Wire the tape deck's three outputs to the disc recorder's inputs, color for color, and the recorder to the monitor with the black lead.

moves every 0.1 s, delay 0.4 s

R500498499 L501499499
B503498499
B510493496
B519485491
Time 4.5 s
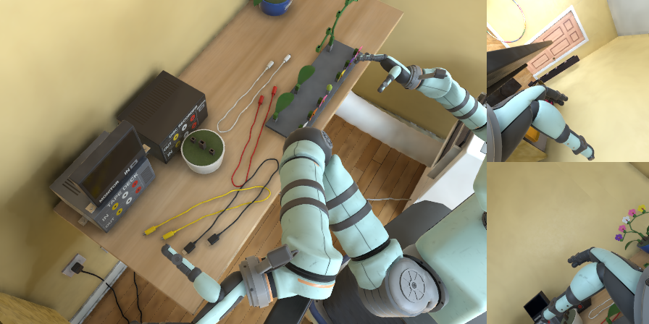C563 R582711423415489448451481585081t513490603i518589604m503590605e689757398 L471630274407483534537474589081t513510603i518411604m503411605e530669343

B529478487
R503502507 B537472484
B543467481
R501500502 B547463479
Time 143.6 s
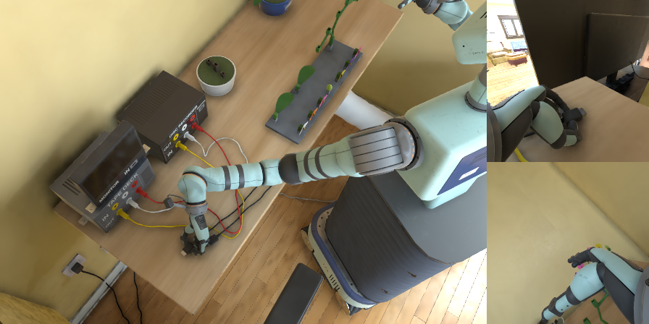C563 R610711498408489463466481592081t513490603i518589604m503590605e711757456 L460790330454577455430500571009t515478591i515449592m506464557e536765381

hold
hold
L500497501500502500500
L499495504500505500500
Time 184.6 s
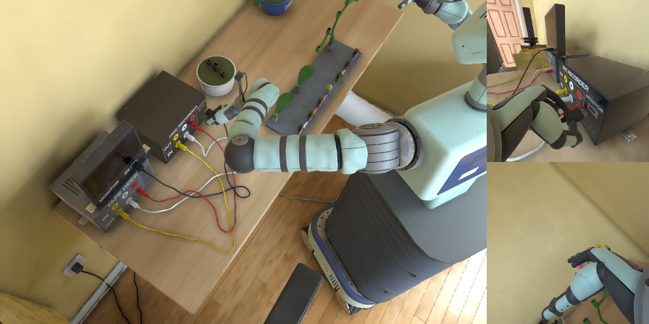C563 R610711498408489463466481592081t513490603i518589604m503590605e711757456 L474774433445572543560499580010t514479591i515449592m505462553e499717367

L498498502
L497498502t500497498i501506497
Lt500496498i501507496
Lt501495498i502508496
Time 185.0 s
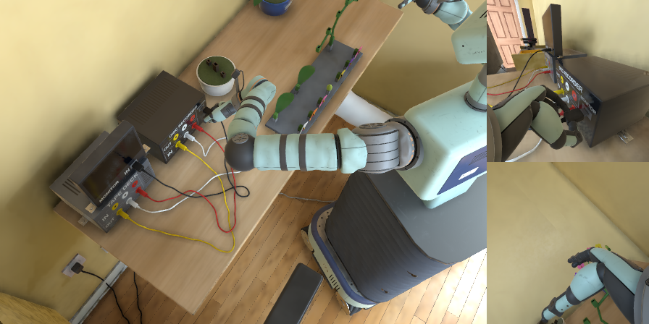C563 R610711498408489463466481592081t513490603i518589604m503590605e711757456 L471774435445572542560499580010t514479591i515449592m505462553e500717368

Lt501495498i502510495
Lt501494497m500500499
Li502511494
hold
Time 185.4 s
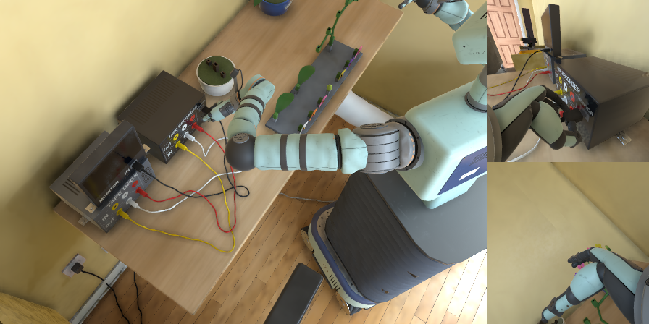C563 R610711498408488463466481592081t513490603i518589604m503590605e711757456 L471774435445572542560499580010t513478590i515449592m505462553e500717369

Lt502489495i503517490m500500501
Lt503483491i504522485
L500499501i504522484
L499499502t503481490i504524484
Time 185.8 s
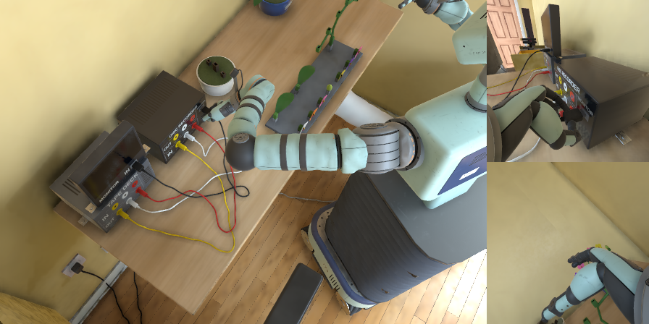C563 R610711498408488463466481592081t513490603i518589604m503590605e711757456 L471774435445572542561499580009t513477591i515448593m505462553e500717369

L499499503m500500499
L498498504
L497499504
L496499505
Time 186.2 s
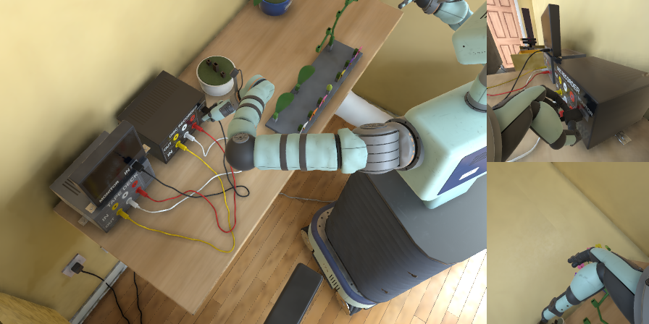C563 R610711498408488463466481592081t513490603i518589604m503590605e711757456 L471774436445572542560499580009t514477591i515448593m505462554e500717369

L495499505
L494499505
L494500505
L495499505
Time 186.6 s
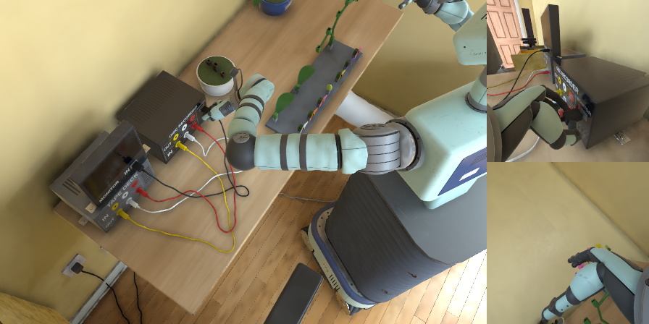C563 R610711497408489463466481592081t513490603i518589604m503590605e711757456 L470774436445572542560499580009t514477591i515448593m505462553e500717369

L494499505t503480489i505524483
hold
hold
hold
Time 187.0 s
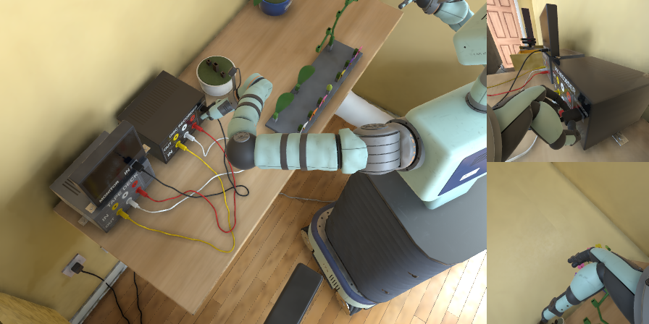C563 R610711497408488463466481592081t513490603i518589604m503590605e711757456 L469774437445572542560499580009t513477591i515448593m505462553e500718370

L498499502t502488495i503515492
L500498500t500499500i500502500
L501498500t500501500i500499500
Lt500502500i500498500
L501499499t500503500i500498499
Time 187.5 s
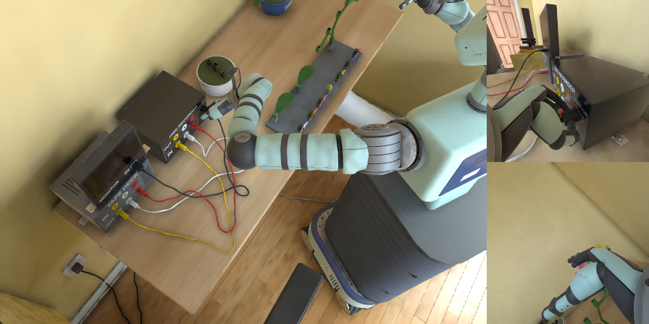C563 R611711497408488463466481592081t513490603i518589604m503590605e711757456 L469774437445572542560499580009t513476591i515448593m505462553e500718370

L501498498t500504500i500498500
L502495498t500508500i499491499m500501503
L504492497t500509500i499489498m500501506
L508487495t501505499i499492498m500502506
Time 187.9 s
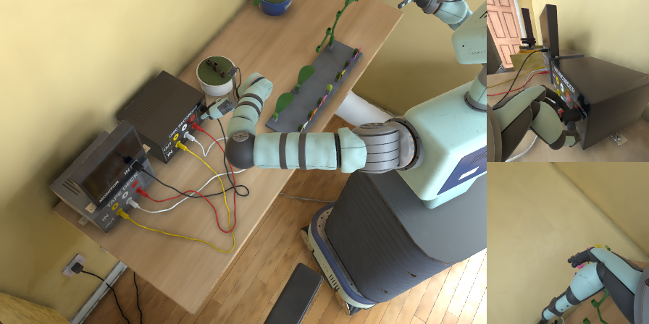C563 R610711498408489463466481592081t513490603i518589604m503590605e711757456 L469774437445572542560499580011t512478591i514445594m505462553e500717370

L512483492m500500506
L517480488t501499500m500500504
L521480485m500499503
L518484487i500501500
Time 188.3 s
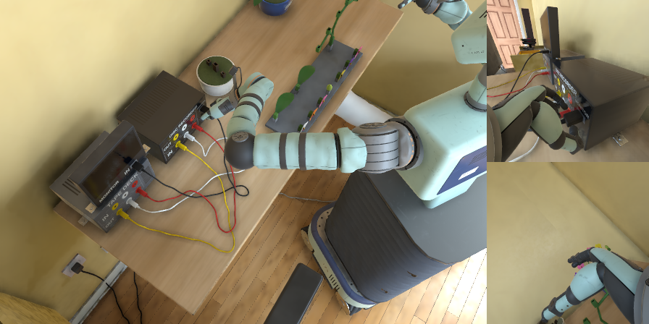C563 R610711498408489463466481592081t513490603i518589604m503590605e711757456 L470772436445572542561499580023t512486591i514436592m505463557e500716369

L513489491m500500501
L507494495
hold
hold
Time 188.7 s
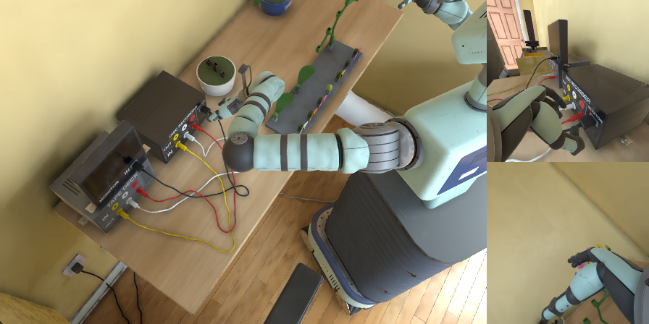C563 R610711498408489463466481592081t513490603i518589604m503590605e711757456 L478764431445572543561499579024t513486591i513435591m505463562e499711365

hold
L503494503499500499500t500498500i500503500
L505489508t500498499
L506486517498501498500t500491498i501509497m500500498
L506485526497501497500t500497500i500502500m500500501
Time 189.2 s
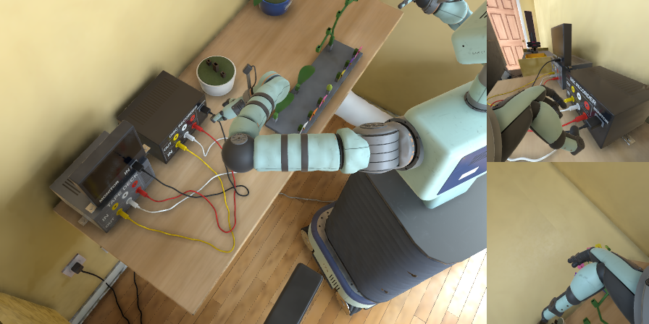C563 R610711498408489463466481592081t513490603i518589604m503590605e711757456 L480762429445572542560499580024t513486591i513436592m505464562e498709364

L503488535497502496500t501495499i501506498m500500499
L500492543496502495500t500503501i499497502m500500501
L497497547496502495500t500502501
L495502548497502496500t500502501
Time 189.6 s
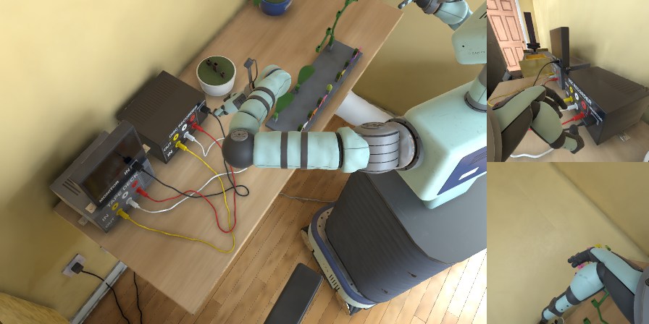C563 R610711498408489463466481592081t513490603i518589604m503590605e711757456 L482759433447574541561500579019t513483590i514439591m505464562e498709367

L496505545498502497500i500499500
L499506540499501498500
L501506532500501499500
L502505524500501500500
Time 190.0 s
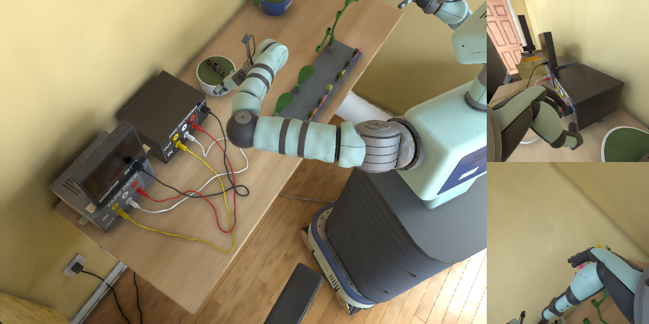C563 R610711498408489463466481592081t513490603i518589604m503590605e711757456 L482756452453580537563500578017t514481590i514441592m505464562e501712383

L502503516
L501502510
hold
hold
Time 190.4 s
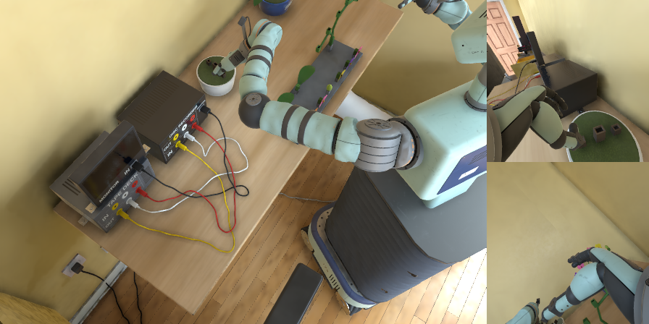C563 R610711498408489463466481592081t513490603i518589604m503590605e711757456 L481760470457583535564500577017t514482591i514440592m505464562e509717399

hold
hold
hold
hold
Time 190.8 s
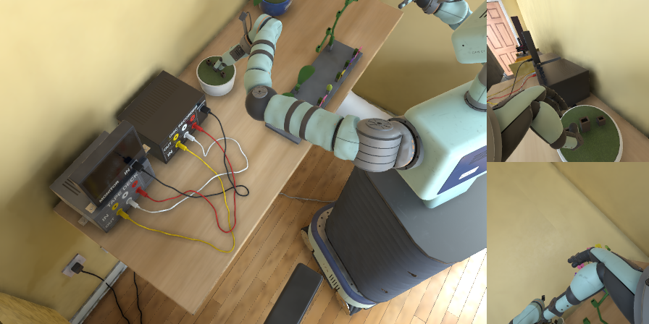C563 R610711498408488463466481592081t513490603i518589604m503590605e711757456 L481761475457583535564500577017t514482591i514440592m505464562e512718405

hold
L497503500500501500500
L494507502501503500500
L492512504501505501500
L491515505501506501500
L493515504
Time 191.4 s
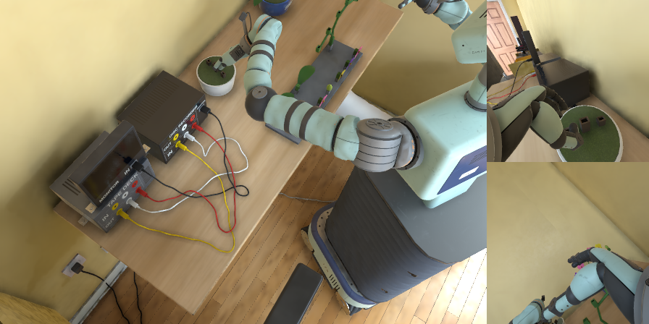C563 R610711498408488463466481592081t513490603i518589604m503590605e711757456 L481761475457583536564500577017t514482591i514440592m505464562e512718404

L495512502501502500500
L497510501
L499509501
L499506500
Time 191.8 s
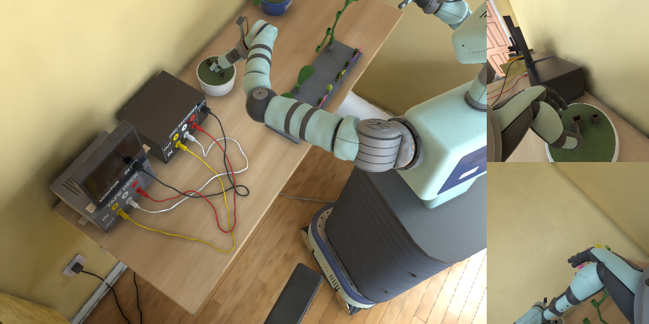C563 R610711498408489463466481592081t513490603i518589604m503590605e711757456 L478767478459582539569500572017t514482591i514440592m505464562e513720404

L500504500
hold
L501499499
hold
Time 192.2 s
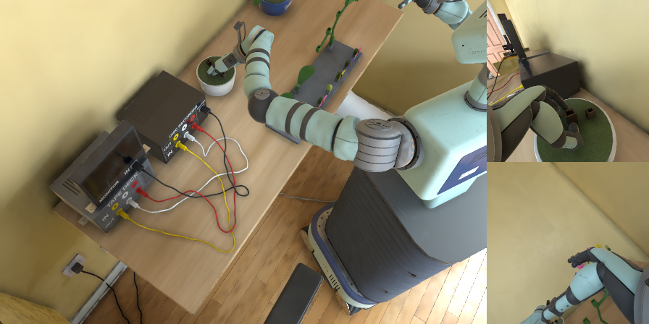C563 R610711498408489463466481592081t513490603i518589604m503590605e711757456 L476772479460582540570500571017t514482591i514440592m505464562e514722406

hold
Lt501495500i501505500
hold
Li501505500
Li500505500
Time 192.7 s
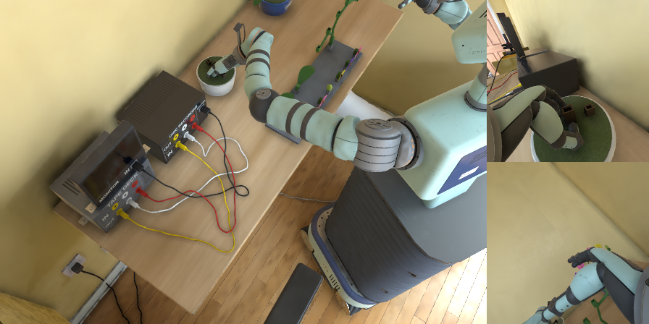C563 R610711498408488463466481592081t513490603i518589604m503590605e711757456 L476774479460582540570499571017t514482591i514440592m505464562e515723406

Lt500498500i500505500
Li500505500
Lt500497500i501505500
Lt500500499i501505500
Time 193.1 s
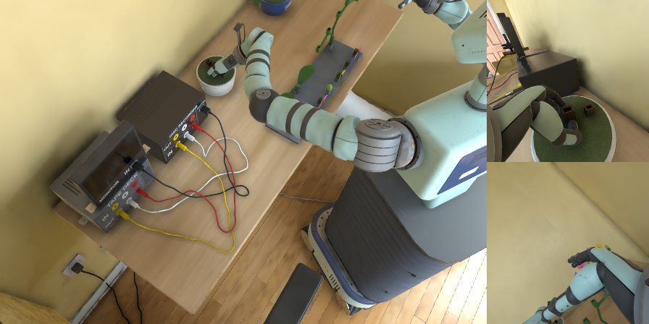C563 R610711498408488463466481592081t513490603i518589604m503590605e711757456 L476774479460582540570499571010t515477591i515445592m505464562e515723406

Lt500502500i501505500
Li501505500
Lt500496499i500503498
Lt501487495i502510493m500500498
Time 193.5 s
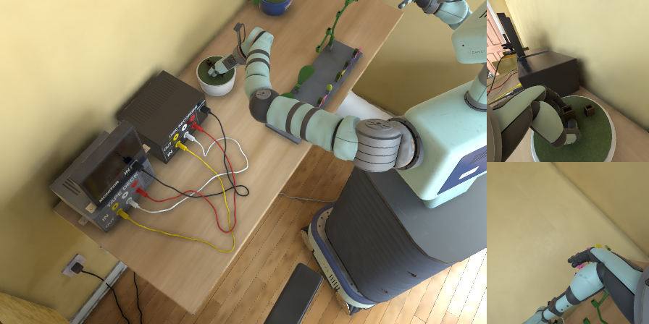C563 R610711498408488463466481592081t513490603i518589604m503590605e711757456 L476774479460582540570499571006t515475591i515450592m505464562e515723406

Lt502480489i503515487m500500497
Lt502480488i504517486
Lt503479488i505519486m500500497
Lm500500497
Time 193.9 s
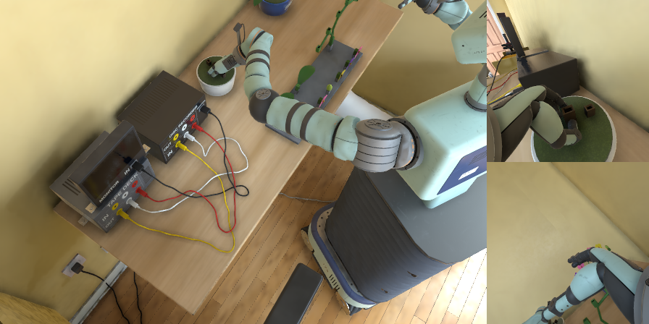C563 R610711498408489463466481592081t513490603i518589604m503590605e711757456 L476774479460582540570499571004t515476591i516454592m505464562e515723406

Li504519485
Lt503479487m500500497
hold
hold
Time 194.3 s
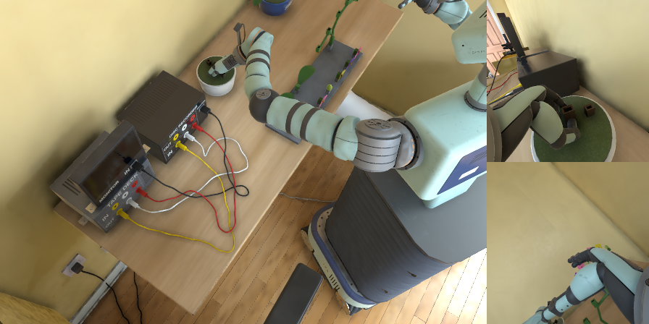C563 R610711498408488463466481592081t513490603i518589604m503590605e711757456 L476774479460582540570500571003t515474591i516453592m505463559e515723406

L500498499m500500498
L500496499
L500495499
L500493499i504520484m500499499
L502490498
L503488497
L503486497
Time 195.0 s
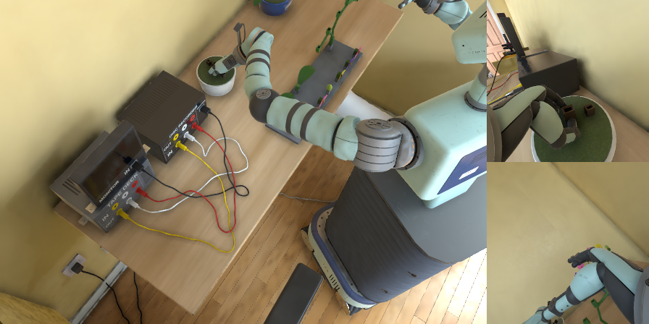C563 R610711498408488463466481592081t513490603i518589604m503590605e711757456 L476774479460582540570500571003t515474591i516453592m505463554e515723406

L504485497
L504484496
L503487496
hold
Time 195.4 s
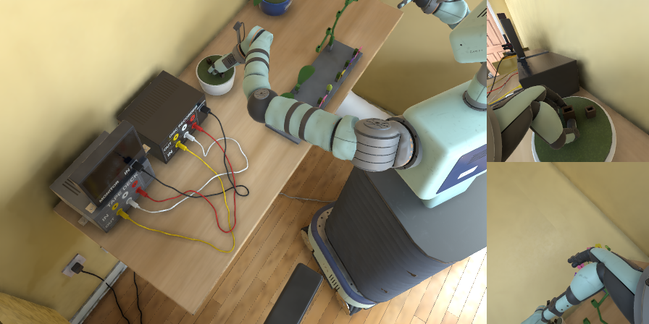C563 R610711498408489463466481592081t513490603i518589604m503590605e712757456 L476772479460582540570499571003t514474591i516454593m505462553e514722405

hold
hold
hold
L503494498
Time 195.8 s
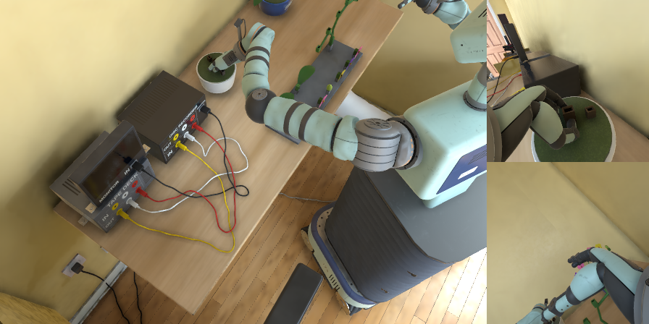C563 R610711498408489463466481592081t513490603i518589604m503590605e712757456 L476768478460582540570499571003t514474591i516454593m505462553e513721404

L504494498
hold
hold
hold
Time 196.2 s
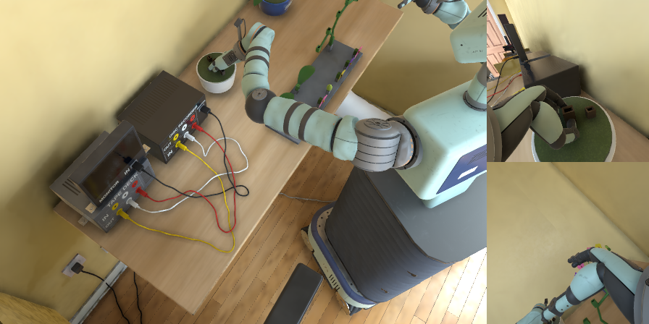C563 R610711498408489463466481592081t513490603i518589604m503590605e712757456 L476768478460582540570499571003t514474591i516454593m505462553e513721404

L504493497
L506491495
L508490493
L511488490
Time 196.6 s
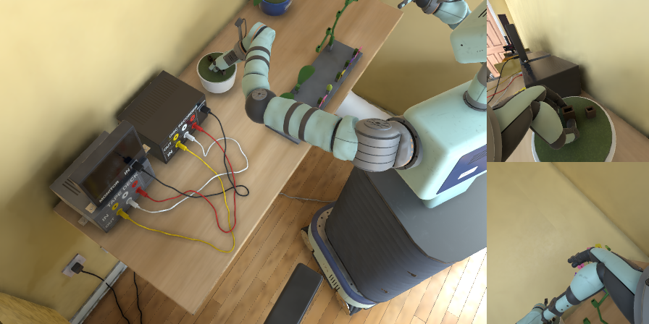C563 R610711498408489463466481592081t513490603i518589604m503590605e712757456 L477768478460582540570500571003t514474591i516454593m505462553e513721404

L515486486
L518486483
L520487480500499500500
L521486477500498500500
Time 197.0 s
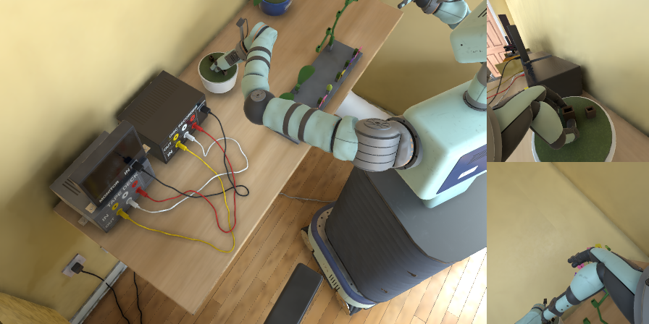C563 R610711498408489463466481592081t513490603i518589604m503590605e712757456 L478767477460582540570500571003t514474591i516454593m505462553e512720402

L522487474499498500500
L521489472499498500500
L519490471e492483488
L517489469500498499500e492473490
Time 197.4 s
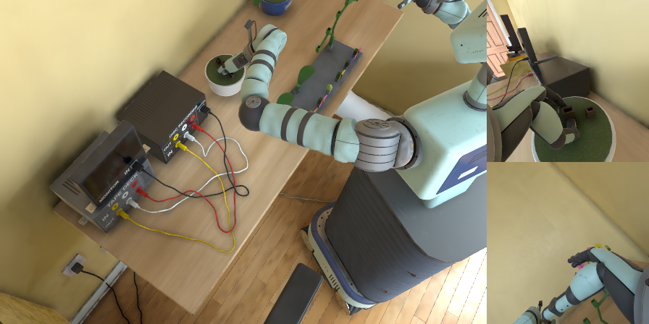C563 R610711498408489463466481592081t513490603i518589604m503590605e712757456 L485763470459582541570499571003t513474591i516454593m505462553e508719397

L514490466500497499500e492470488
L512491464499497499500e493476485
L509492464e494482482
L505492464499498500500
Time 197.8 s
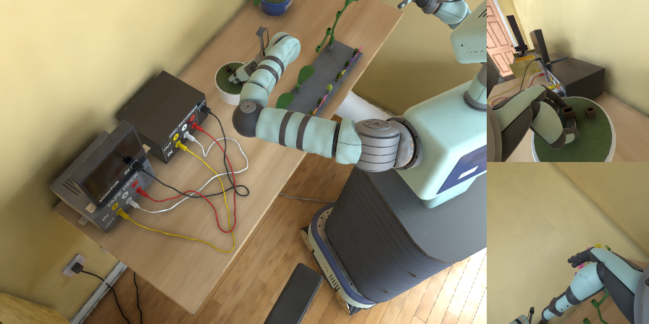C563 R610711498408489463466481592081t513490603i518589604m503590605e712757456 L493759458458582540569500573003t513474591i516454593m505462553e504714390

L501493464500497500500
L499493464500497500500
L495494464499497500500
L492496464499497499500
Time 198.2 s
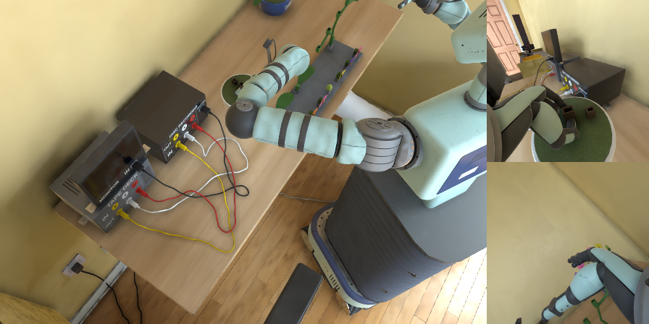C563 R610711498408489463466481592081t513490603i518589604m503590605e712757456 L498757444458582538566499575003t513474591i516454593m505462553e500704382

L491497466
L490498468500498500500
L488500470
L487501473499498500500
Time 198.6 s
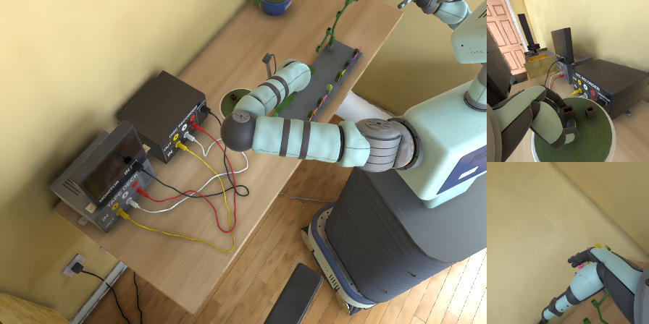C563 R610711498408489463466481592081t513490603i518589604m503590605e711757456 L497756428456582537564500577003t513474591i516454593m505462553e498698370

L486502476
L486503479500499500500
L487504481
L489504483500499500500
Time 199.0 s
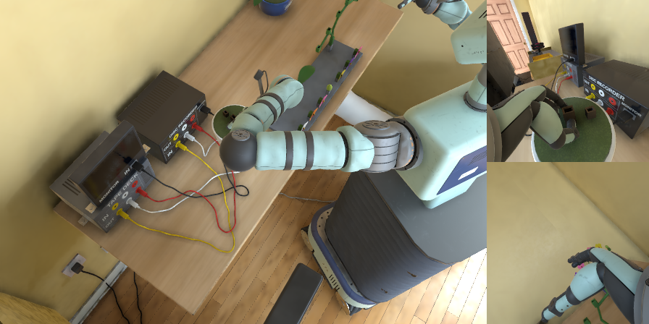C563 R610711498408489463466481592081t513490603i518589604m503590605e711757456 L491757414455582536562499579003t513474591i516454593m505462553e498695356

L491504487
L492503490
L494502492
L497501493
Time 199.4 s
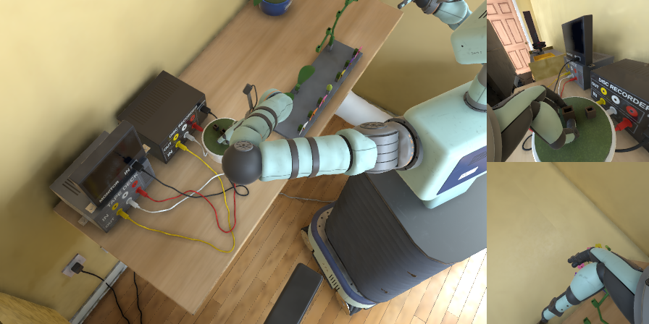C563 R610711498408489463466481592081t513490603i518589604m503590605e711757456 L484761405455582535560499580003t513474591i516454593m505462553e500691348

L498499495
L500497497
L501496498
hold
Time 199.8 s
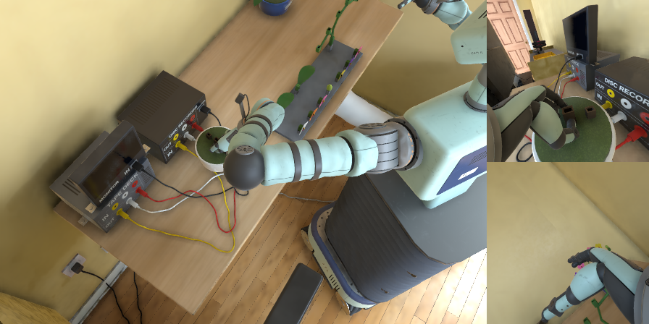C563 R610711498408489463466481592081t513490603i518589604m503590605e711757456 L479765401455582534560499580003t513473591i516454593m505462553e501690345

hold
hold
L503496499
L502498499
